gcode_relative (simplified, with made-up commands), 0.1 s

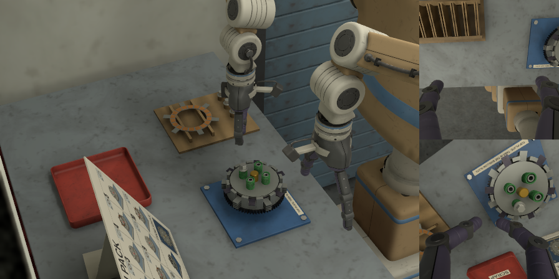R 365 -148 157, -1 -1 -100, 53 85 -1, 19, tips 0 -18 146, 0 18 147. L 347 171 249, 0 0 -100, 0 -100 0, 126, tips 0 75 146, 0 -74 147. Base. Camera 862 920 1128, -28 -71 -64, -92 39 -3

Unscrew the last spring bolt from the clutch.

T1 G91 G1 X5.1 Y14.7 Z-4.4 A-0.1 B0.0 C-7.4 S18.8
T2 G91 G1 X0.0 Y0.6 Z-0.1
